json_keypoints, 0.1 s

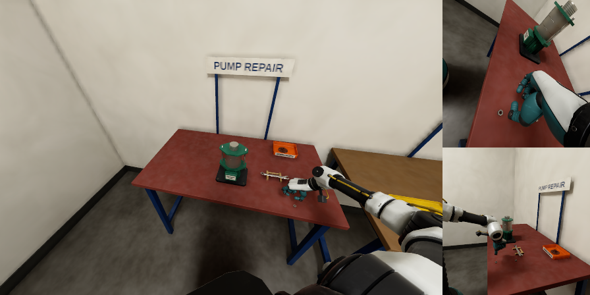R 341 -542 55, 0 0 -100, 82 57 0, 11, tips 17 28 106, 18 66 107, 6 43 75, -10 40 66, -21 39 60. Base. Camera 71 -40 733, 73 -30 -62, -38 -92 0
{"arm": {"points": [340.9, -541.9, 175.0, 328.3, -550.9, 55.0, 353.8, -533.0, 55.0], "thumb": [17.3, 28.4, 106.0], "index": [17.6, 65.8, 107.2], "middle": [6.4, 43.2, 74.6], "ring": [-9.8, 40.2, 65.8], "little": [-21.3, 39.0, 59.9]}, "base": [0.0, 0.0, 0.000]}

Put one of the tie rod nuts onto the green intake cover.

{"arm": {"points": [322.2, -555.6, 153.6, 308.9, -564.3, 33.7, 333.9, -546.2, 33.6], "thumb": [17.3, 28.2, 106.1], "index": [17.6, 66.0, 107.3], "middle": [6.3, 43.7, 74.5], "ring": [-9.8, 40.3, 66.0], "little": [-20.5, 39.0, 59.5]}, "base": [0.0, -0.1, 0.000]}
